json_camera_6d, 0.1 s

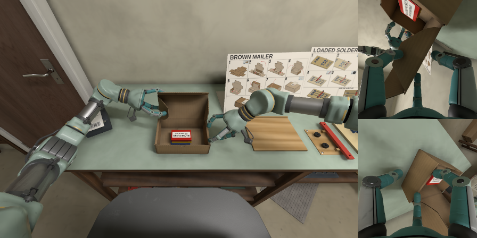R 152 65 654, -57 53 63, -82 -41 -40, 70, tips 0 -43 146, 37 24 147, -37 21 147. L -65 -57 658, 95 22 22, -26 19 94, 66, tips 0 41 146, 37 -21 147, -35 -20 147. Base. Head 0 49. Camera 1461, 0 -66 -75
{"right": {"position": [0.152, 0.065, 0.654], "rotation": [-0.047, 0.744, -0.666, -0.824, -0.406, -0.396], "gripper": 0.070, "thumb": [0.000, -0.043, 0.146], "index": [0.037, 0.024, 0.147], "middle": [-0.037, 0.021, 0.147]}, "left": {"position": [-0.065, -0.057, 0.658], "rotation": [-0.167, 0.956, -0.242, -0.264, 0.193, 0.945], "gripper": 0.066, "thumb": [0.000, 0.041, 0.146], "index": [0.037, -0.021, 0.147], "middle": [-0.035, -0.020, 0.147]}, "base": [0.000, 0.000, 0.000], "head": [0.001, 0.848]}

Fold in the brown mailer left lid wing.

{"right": {"position": [0.152, 0.073, 0.661], "rotation": [-0.049, 0.751, -0.658, -0.837, -0.391, -0.384], "gripper": 0.066, "thumb": [0.000, -0.043, 0.146], "index": [0.036, 0.011, 0.147], "middle": [-0.038, 0.019, 0.147]}, "left": {"position": [-0.061, -0.057, 0.659], "rotation": [-0.165, 0.956, -0.243, -0.265, 0.194, 0.944], "gripper": 0.055, "thumb": [0.000, 0.037, 0.146], "index": [0.029, -0.017, 0.145], "middle": [-0.028, -0.016, 0.145]}, "base": [0.000, 0.000, 0.000], "head": [0.002, 0.848]}
